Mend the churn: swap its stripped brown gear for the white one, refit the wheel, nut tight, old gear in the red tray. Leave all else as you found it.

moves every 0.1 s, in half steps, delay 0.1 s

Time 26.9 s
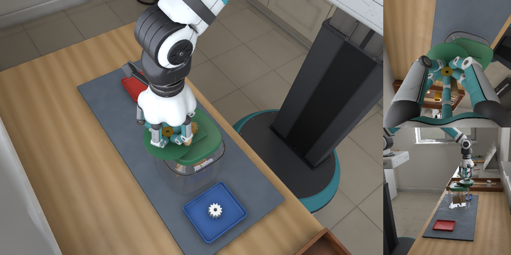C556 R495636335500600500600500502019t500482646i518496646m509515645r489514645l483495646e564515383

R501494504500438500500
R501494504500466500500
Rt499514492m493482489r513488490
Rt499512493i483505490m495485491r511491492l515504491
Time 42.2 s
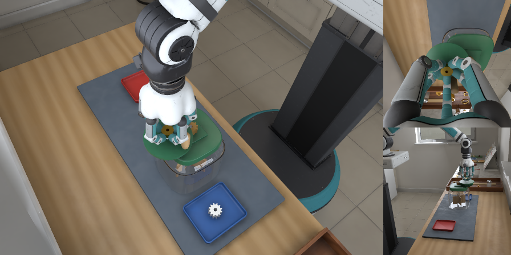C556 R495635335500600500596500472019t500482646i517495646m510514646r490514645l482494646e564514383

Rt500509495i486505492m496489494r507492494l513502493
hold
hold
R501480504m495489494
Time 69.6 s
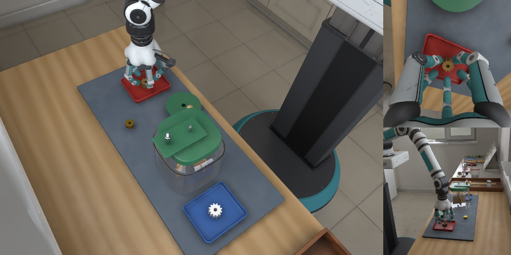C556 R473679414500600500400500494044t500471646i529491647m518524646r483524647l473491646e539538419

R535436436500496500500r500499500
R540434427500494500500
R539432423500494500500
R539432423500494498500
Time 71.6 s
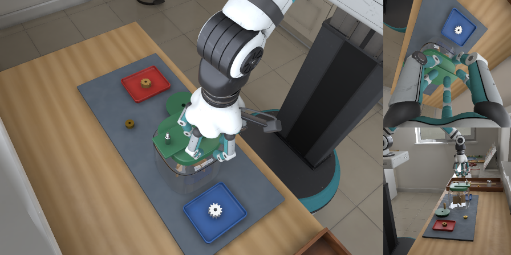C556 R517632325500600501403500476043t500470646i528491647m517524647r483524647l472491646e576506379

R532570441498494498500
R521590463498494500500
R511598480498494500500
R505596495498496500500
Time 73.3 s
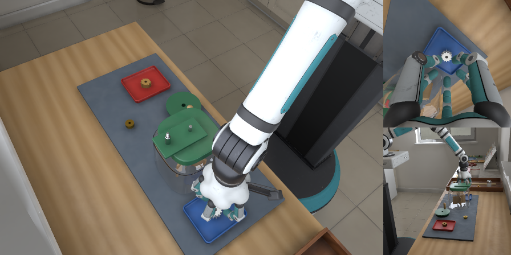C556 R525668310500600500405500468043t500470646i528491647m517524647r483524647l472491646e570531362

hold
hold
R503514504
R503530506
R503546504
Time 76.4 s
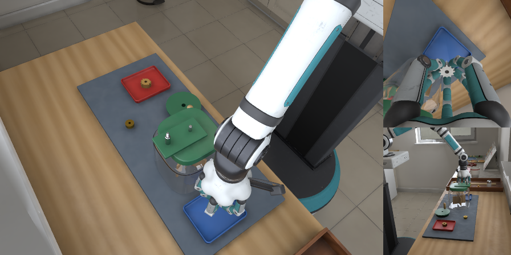C556 R525663310500600500407500464023t500480646i519494646m512516647r488516646l481494646e571526364

R499398506500490500500
R494402515502490500500
R486406528502490498500
R475420548500488498500
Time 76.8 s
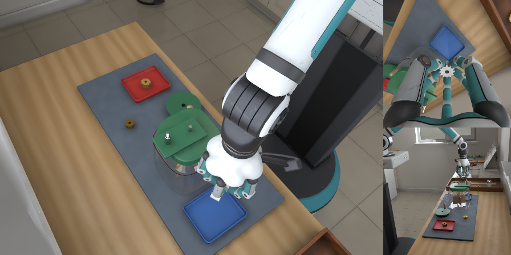C556 R525641312499600500410499457023t500480646i519494646m512516647r488516646l481494646e577512371

R463440566500488500500
R457464581502490500500
R454486588500490500500
R456498583500490500500
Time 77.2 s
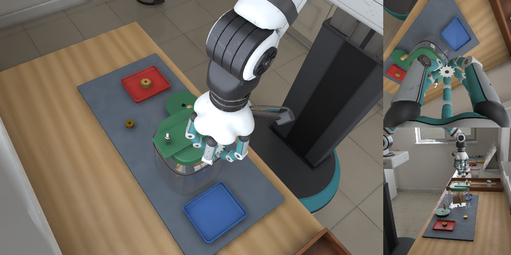C556 R517628325500600500414500450023t500480646i519494646m512516647r488516646l481494646e577504381

R461504575502492500500
R469504561502494500500
R480502543500496500500
R490500526
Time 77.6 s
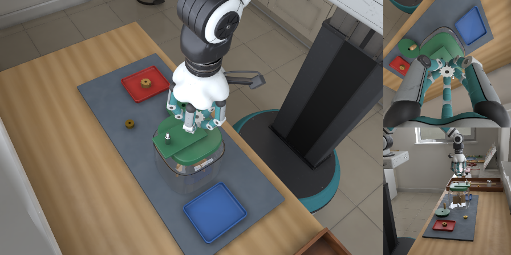C556 R509628341500600500417500444023t500480646i519494646m512516647r488516646l481494646e573502388

R496498511
hold
hold
hold
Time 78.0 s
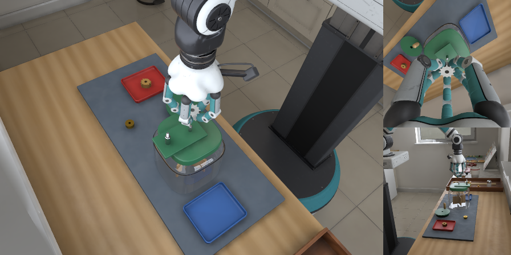C556 R507628344500600500418500443023t500480646i519494646m512516647r488516646l481494646e573502389

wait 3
Rm489482488r511484489l519505490
hold
R500498502
hold
R500502502
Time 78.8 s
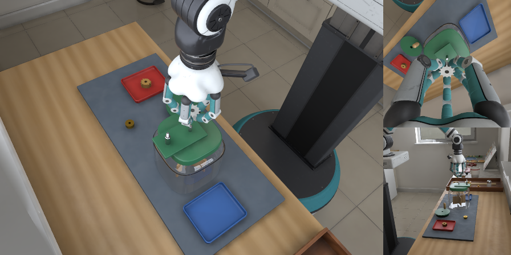C556 R507628344500600500417500444023t500479646i519494646m512516647r488516646l481493646e573502389

R500516502
R500534502
R500546502
R500548502
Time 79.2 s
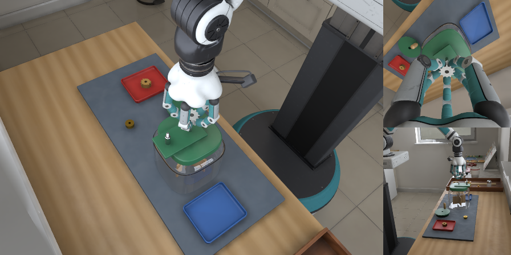C556 R507634344500600500417500444023t500479646i519494646m512515647r488516646l481493646e571504388

R500538502
R501526504
R503520504
R503516504
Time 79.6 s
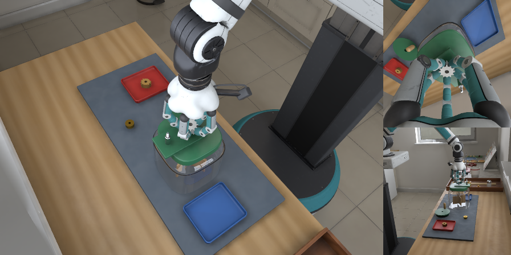C556 R507642344500600500417500444023t500479646i519494646m512515646r488516646l481493646e568508386

R500510502
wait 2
Rt500511494i484504491m491486491r509488492l514504492
R500498502t500504499i494502498m497495498r503496498l505501498
Rt500499500i501500500m500501500r500501500l499500500
R500496502
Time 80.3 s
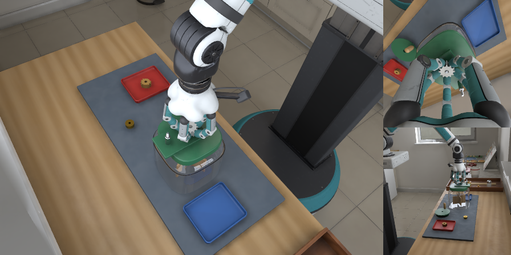C556 R507644343500600500417500444025t500478646i520493647m512516647r488516646l480493646e567510385

Rm500501500r500501500
R503496504t500499499i500500499m501500499r500500499l500500499
R503494504t500497499i502499499m502502499r498502499l498499499
R500492502t500492500i507498500m505507500r495506500l493498500
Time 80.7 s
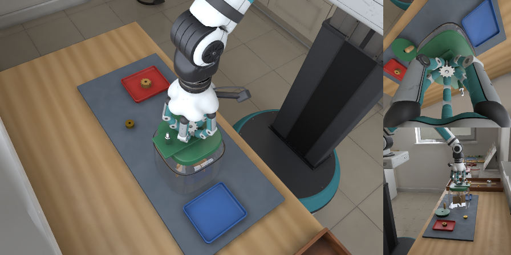C556 R507643344500600500417500444028t500477646i521493646m513517647r487518646l479493646e567509385

R500482502t500490501i512496500m507510500r493509500l489497500
R500470502t500489501i512496501m507511501r493510501l488496501
R501462504t500489500i512496500m507510500r493510500l488496500
R501458506t500489500i511497500m507509500r493510500l489496500
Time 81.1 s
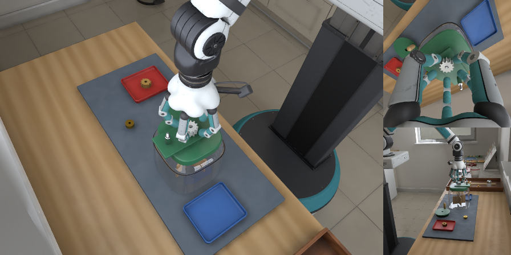C556 R507639343500600500417500444051t500466647i532489647m520527647r480526646l468489646e569507386

R500460514500498500500t500488500i511497500m507509500r493510500l489497500
R498466529500496500500t500488500i511497500m507510500r493510500l489497500
R496480553500494500500t500488500i511496500m507510500r493510500l488497500
R495492578500490500500t500489500i512496500m507510500r493510500l488496500
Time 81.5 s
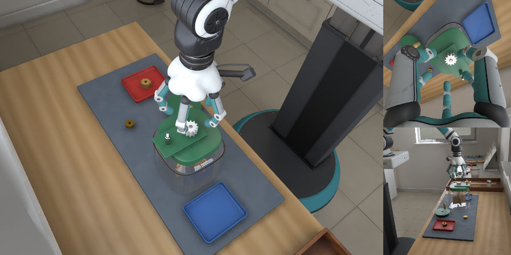C556 R507631348500600500419500442079t500451647i545486647m528538647r472538647l456486646e572503390

R492498594500488500500t500489500i512496500m507510500r493510500l488496500
R493504600500488500500t500489500i512496500m507510500r493510500l488496500
R493516600500486500500t500489500i511496500m507510500r493510500l489496500
R494530596502486500500t500492500i509497500m506508500r494508500l491497500
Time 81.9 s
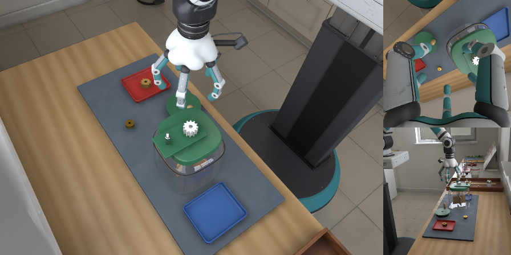C556 R505632368500600499424500435107t500437647i558481647m536549647r464549647l442481646e572498398

R494550584502484500500
R494566570500484500500
R498580553500486500500
R500588538500486502500
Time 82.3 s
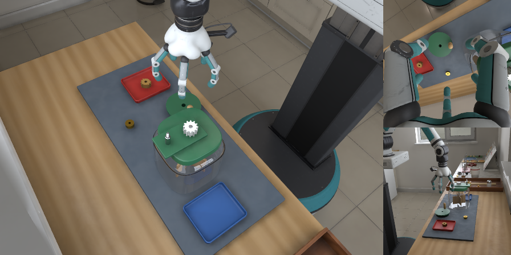C556 R504644385500600499433500426121t500431647i565479647m540556647r460555647l435479646e566501405

R500584528500488502500
R501572520502490502500
R500552512502494502500
R501534508500496500500
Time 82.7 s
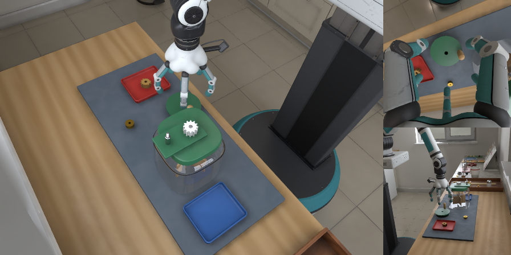C556 R504662390500600500439500420121t500431647i565479647m541556647r460555647l435479646e556511405

R501516506
hold
hold
hold
R502498500
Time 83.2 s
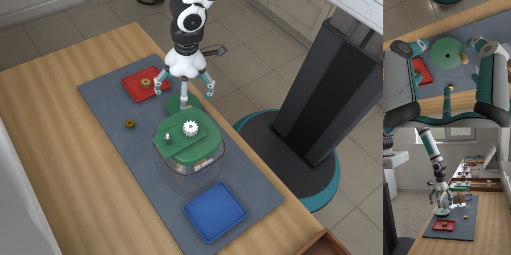C556 R504665391500600500440500420121t500431647i565479647m541556647r460555647l435479646e554515405

hold
R502498498
hold
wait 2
R503514504t500501500i499501500m499499500r501499500l501500500
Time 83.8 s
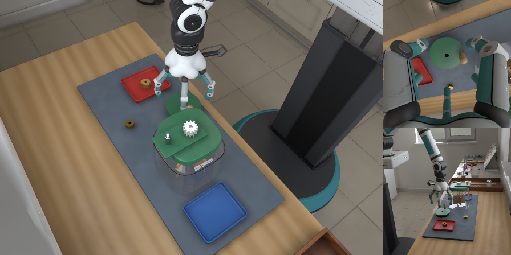C556 R504665391500600500440500420121t500431647i565479647m541556647r460555647l435479646e554515405

R505534505
R505552503
R500562502i499500500
R502556502
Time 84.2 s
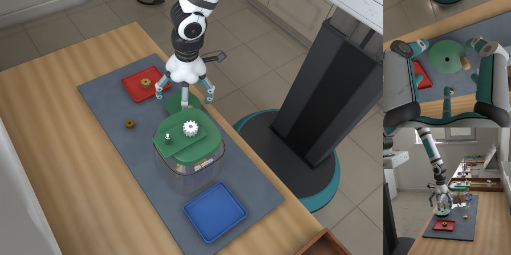C556 R504672391500600500440500420120t500432647i565479647m540555647r460555647l435479646e550520404

R502544502
R502532502
R502524502
R500512500
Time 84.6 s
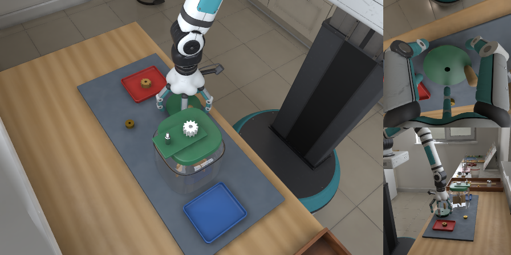C556 R504683391501600500440501420119t500432647i564479647m540555647r460555647l435479646e546528403

hold
hold
R502498502
hold
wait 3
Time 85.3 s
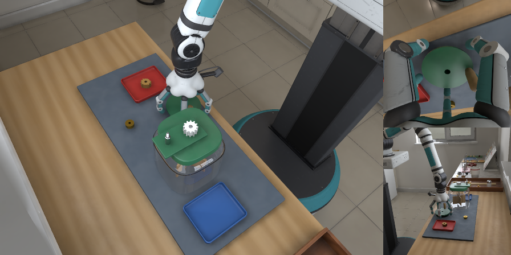C556 R504685391500600500440500420119t500432647i564479647m540555647r460555647l435479646e545529403

R500498502
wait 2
R502498502
Rt500503500i497501500m499498500r502497500l504501500
Rt500507500i493502500m497495500r504494500l507502500
Rt500510500i491503500m495493500r506492500l510503500
Rt500510500i489503500m493491500r506491500l510504500
Rt500507500i495502500m494493500r503496500l505502500
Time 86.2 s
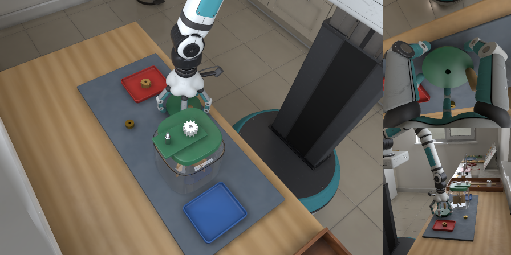C556 R504685391500600500440500420108t500438647i559481647m537551647r464550647l441481646e545529403

Rt500496500i499501500m499500500r501499500l501501500
Rt500505499i484506498m491487498r511486498l516505498
Rt500517497i468511493m481473493r520473493l532510493
Rt500527495i458514487m474464488r527464487l542514487
hold
R502490502t500525495i458515487
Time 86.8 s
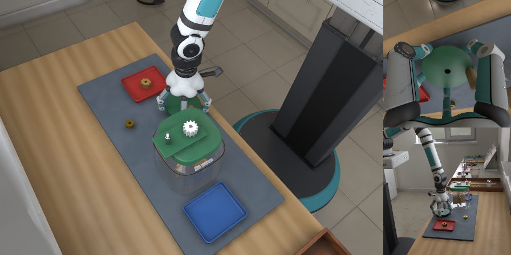C556 R504685391500600500440500420100t500442646i556481646m535548646r466546646l446482646e545529403

R502474502
R500454500i458516487r525467488
R500440498
R499424496500496500500
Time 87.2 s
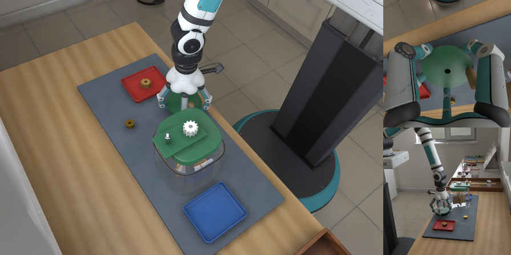C556 R504680391500600500440500420100t500442646i556481647m535548646r466546646l447482646e547526403

R499408490500494500500
R500398486500492500500
R500394486500492500500
R498394488500492500500
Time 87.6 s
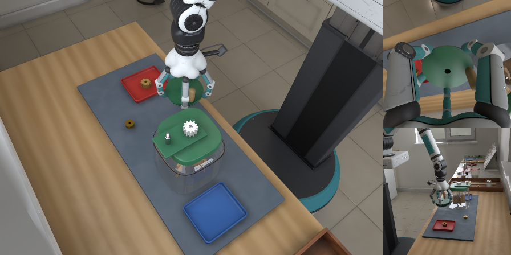C556 R504661389500600500444500417100t500443646i555481647m535548646r466546646l447482646e556512404

R498394486500492500500
R497396482500490500500
R496396476500490500500
R495404464500490498500
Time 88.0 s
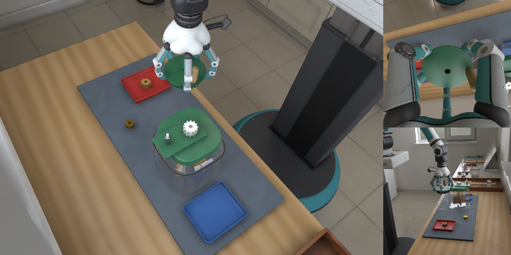C556 R503639386499600500449500414100t500443646i555481647m535548646r466546646l447482646e568499406

R492416445500490498500i459517487
R489440423500490500500
R487464409500490500500
R486488403498490500500
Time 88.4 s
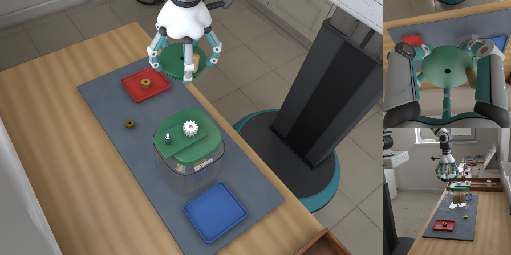C556 R501621374500600500456500410100t500443646i556481647m535548646r466546646l447482646e575495404

R485502401498490500500
R485510401500490500500
R486512403498492500500m476465489l540515487
R489512415498494500500
